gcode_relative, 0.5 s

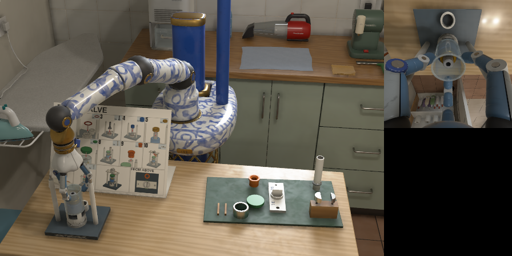R 635 -246 140, 1 1 -100, 50 87 1, 51, tips 0 -33 146, 29 17 146, -29 17 146. Base. Camera 1836 308 1102, -85 -13 -51, -14 99 -1

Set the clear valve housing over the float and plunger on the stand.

G91 G1 X0.7 Y0.3 Z11.1 A0.0 B0.0 C0.0 S57.9
M100 (thumb) 0.0 -35.6 15.0
M100 (index) 41.8 27.5 27.7
M100 (middle) -40.4 25.7 24.9
